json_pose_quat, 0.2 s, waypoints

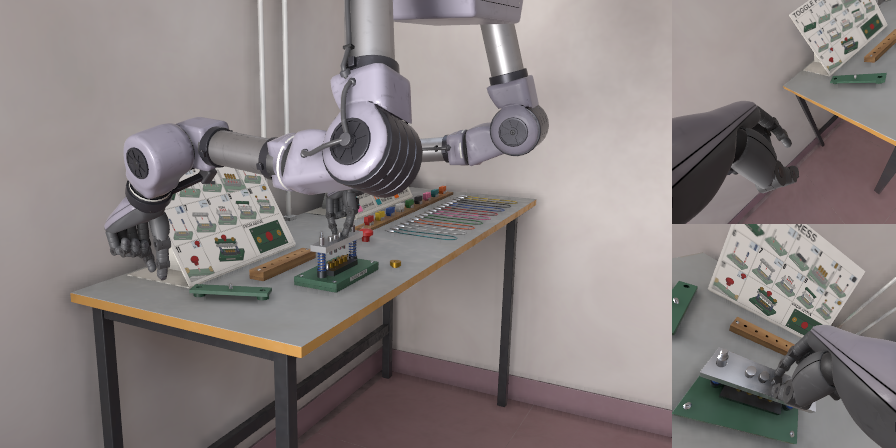R 357 -299 110, 1 9 -100, 98 -19 -1, 2, tips 15 33 125, 21 57 126, 5 44 65, -12 42 58, -28 40 52. L 356 300 176, -4 -13 -99, -96 29 0, 16, tips 15 -25 124, 22 -68 126, 5 -44 74, -11 -40 66, -27 -38 59. Base. Camera -421 1088 496, 48 -85 -23, -87 -49 0
{"right": {"position": [0.357, -0.299, 0.110], "rotation": [0.030, -0.770, -0.637, -0.032], "gripper": 0.002, "thumb": [0.015, 0.033, 0.125], "index": [0.021, 0.057, 0.126], "middle": [0.005, 0.044, 0.065], "ring": [-0.012, 0.042, 0.058], "little": [-0.028, 0.040, 0.052]}, "left": {"position": [0.356, 0.300, 0.176], "rotation": [0.054, 0.595, -0.801, 0.042], "gripper": 0.016, "thumb": [0.015, -0.025, 0.124], "index": [0.022, -0.068, 0.126], "middle": [0.005, -0.044, 0.074], "ring": [-0.011, -0.040, 0.066], "little": [-0.027, -0.038, 0.059]}, "base": [0.000, 0.000, 0.000]}

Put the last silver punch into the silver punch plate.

{"right": {"position": [0.357, -0.299, 0.111], "gripper": 0.003, "thumb": [0.015, 0.032, 0.125], "index": [0.021, 0.058, 0.126], "middle": [0.005, 0.045, 0.065], "little": [-0.027, 0.039, 0.052]}, "left": {"position": [0.370, 0.296, 0.157], "rotation": [0.047, 0.542, -0.839, 0.035], "gripper": 0.029, "thumb": [0.015, -0.015, 0.124], "index": [0.023, -0.078, 0.126]}}
